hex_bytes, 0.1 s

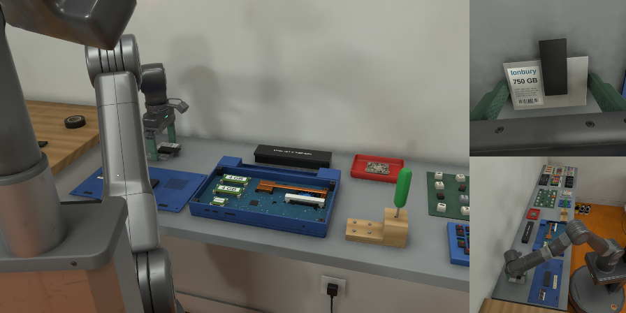R -248 603 1199, 0 100 0, -33 0 -94, 104. Base. Camera 1438, -3 47 88, 100 5 0

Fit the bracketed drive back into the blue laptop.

8057FC8017FA8048006BC800800800
